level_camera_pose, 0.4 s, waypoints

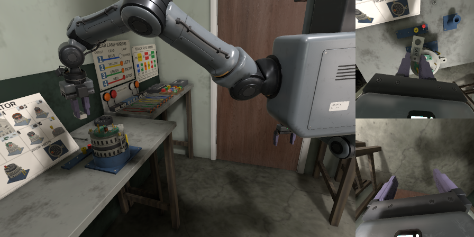R 616 643 1065, 0 100 0, -100 0 -6, 94. L -370 230 676, -15 98 14, 68 0 73, 25. Base. Camera 1288, -3 38 92, 100 7 0
R654661516500600500400500494094 L407557419485598514568500573025 B500500500

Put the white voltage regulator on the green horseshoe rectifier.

L411557421481598509544500590000
